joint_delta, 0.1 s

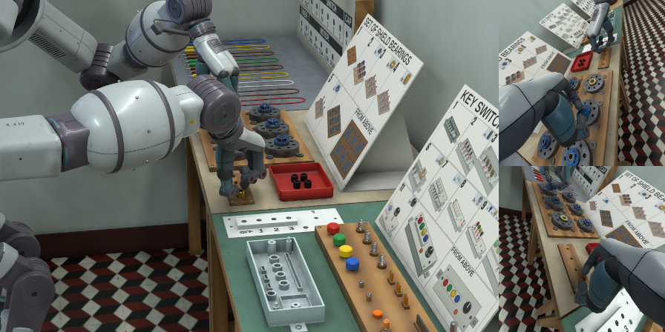R joints -18 64 42 122 84 -56 -22, 486 -509 7, 0 0 -100, 86 51 0, 7, tips 24 39 133, 26 77 135, 9 54 93. L joints 74 13 -52 116 48 -89 4, 570 -177 63, 1 0 -100, -36 93 0, 6, tips 24 -38 134, 27 -73 136, 9 -55 83. Torso joints 388. Base. Camera -86 -1877 707, 36 84 -40, 92 -40 -1

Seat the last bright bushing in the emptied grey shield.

R500499497499498504498499t500501500i500500500m500500500 L500500500500500500500494t501496498i500503499m500500499 B500500500
